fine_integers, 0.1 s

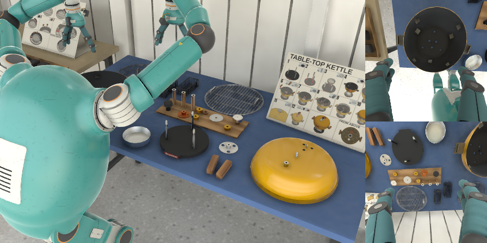R 531 -145 358, 0 0 -100, 0 100 0, 126, tips 0 -75 146, 12 74 147, -12 74 147. L 422 254 311, 0 0 -100, 0 -100 0, 126, tips 0 75 145, 12 -74 147, -12 -74 147. Base. Camera -687 -896 987, 71 42 -57, 50 -86 -1
53125,-14472,35840,13,31401,1,12610,0,-7489,14558,1151,7363,14674,-1152,7364,14674,42184,25381,31058,31389,-4,34,12610,0,7514,14544,1151,-7404,14655,-1152,-7404,14655,0,0,0

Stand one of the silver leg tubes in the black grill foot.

53110,-14557,35837,34,31384,25,12610,0,-7487,14560,1152,7360,14675,-1151,7360,14675,42169,25299,31085,31397,-5,39,12610,0,7514,14544,1151,-7404,14655,-1152,-7404,14655,266,866,-38
